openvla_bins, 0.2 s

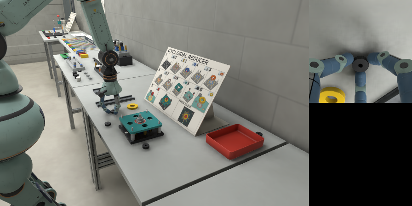R -195 34 1099, 1 91 42, -63 -32 71, 26, tips 0 -21 146, 18 11 147, -18 10 147. Base. Camera 1305, 0 -91 -42

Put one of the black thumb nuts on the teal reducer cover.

128 128 128 128 128 128 14 128 131 126 124 126 126 132 126 126 128 128 128
